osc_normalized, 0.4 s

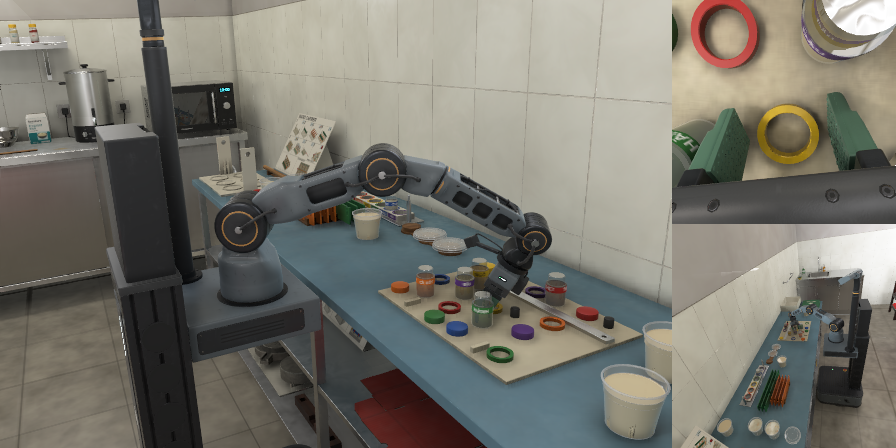R 526 -238 829, -28 37 -89, 79 61 1, 66. Base. Camera -267 -1172 1390, 40 87 -30, 90 -43 -4

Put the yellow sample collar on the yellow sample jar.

[0.001, 0.000, 0.002, 0.000, 0.000, 0.000, 0.60, 0.000, 0.000, 0.000]
